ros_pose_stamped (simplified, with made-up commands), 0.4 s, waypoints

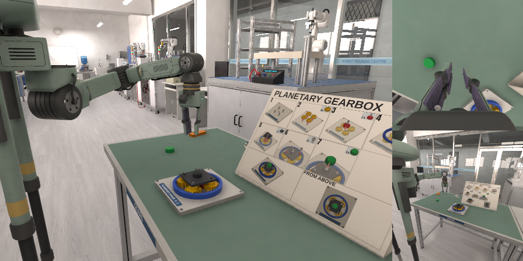R 659 -55 101, 0 0 -100, 60 -80 0, 24. Base. Camera 233 -858 354, 47 84 -27, 87 -49 0
pose: {position: {x: 0.6590, y: -0.0555, z: 0.1010}, orientation: {x: 0.949, y: 0.316, z: -0.002, w: 0.002}}
gripper: {position: 0.0241}
base: {forward: 0.0000, left: 0.0000, turn_left: 0.000}

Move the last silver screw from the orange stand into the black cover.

pose: {position: {x: 0.7211, y: 0.0444, z: 0.1004}, orientation: {x: 0.823, y: 0.568, z: 0.000, w: 0.000}}
